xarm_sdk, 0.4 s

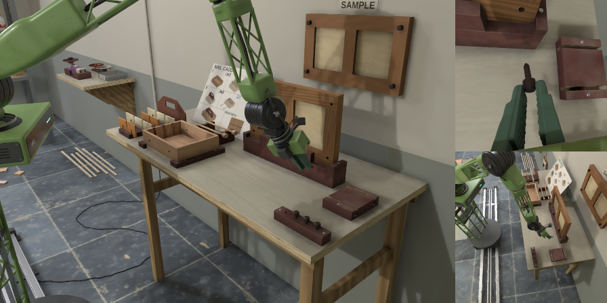R 960 -158 91, 58 6 -82, 57 -75 34, 14. Base. Camera 512 -1160 609, 18 90 -39, 98 -21 -3
arm.set_servo_cartesian([960.1, -157.6, 90.6, 157.1, -27.8, 48.2])
arm.set_gripper_position(116)
base.move(0.0, 0.0, 0.0)

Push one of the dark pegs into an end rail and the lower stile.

arm.set_servo_cartesian([994.5, -123.5, 94.7, 150.9, -44.3, 50.3])
arm.set_gripper_position(0)
base.move(-0.1, 0.2, 0.0)
